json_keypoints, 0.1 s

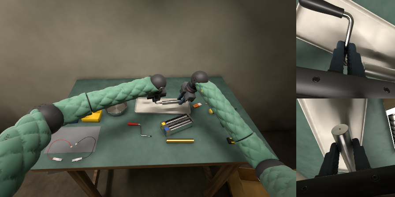R 792 -358 100, 25 29 -93, -97 8 -23, 24. L 832 -204 103, 38 -4 -92, 0 -100 5, 8. Camera 148 -22 757, 72 -15 -67, -20 -98 0
{"right": {"points": [762.8, -392.7, 211.4, 813.9, -359.8, 105.5, 770.8, -356.3, 95.1]}, "left": {"points": [785.4, -199.2, 213.8, 831.5, -218.3, 103.8, 831.6, -190.4, 102.6]}}

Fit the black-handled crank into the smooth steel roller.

{"right": {"points": [793.4, -395.2, 186.9, 828.5, -360.4, 77.1, 808.7, -358.9, 73.1]}, "left": {"points": [813.9, -202.4, 187.1, 856.4, -218.6, 75.6, 856.3, -198.6, 74.5]}}
